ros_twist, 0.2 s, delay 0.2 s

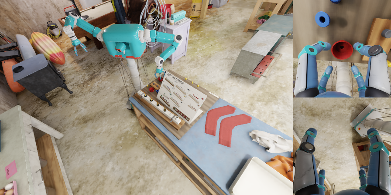R 309 -374 1236, 1 1 -100, 1 100 1, 126, tips 0 -73 123, 72 0 123, 0 72 123, -72 0 123. L 190 444 894, 1 0 -100, 94 34 0, 68, tips 0 41 123, 40 0 123, 0 -41 123, -40 0 123. Base. Camera 1193 756 1849, -55 -30 -78, -32 94 -14

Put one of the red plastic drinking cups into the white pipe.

right_twist: {linear: {x: 0.000, y: 0.000, z: 0.000}, angular: {x: 0.00, y: 0.00, z: 0.00}}
right_gripper: {position: 0.126}
right_thumb: {thumb_x: 0.000, thumb_y: 0.000, thumb_z: 0.000}
right_index: {index_x: 0.000, index_y: 0.000, index_z: 0.000}
right_middle: {middle_x: 0.000, middle_y: 0.000, middle_z: 0.000}
right_ring: {ring_x: 0.000, ring_y: 0.000, ring_z: 0.000}
left_twist: {linear: {x: -0.001, y: -0.001, z: -0.067}, angular: {x: 0.00, y: 0.00, z: 0.00}}
left_gripper: {position: 0.068}
left_thumb: {thumb_x: 0.000, thumb_y: 0.000, thumb_z: 0.000}
left_index: {index_x: 0.000, index_y: 0.000, index_z: 0.000}
left_middle: {middle_x: 0.000, middle_y: 0.000, middle_z: 0.000}
left_ring: {ring_x: 0.000, ring_y: 0.000, ring_z: 0.000}
cmd_vel: {linear: {x: 0.000, y: 0.000}, angular: {z: 0.00}}
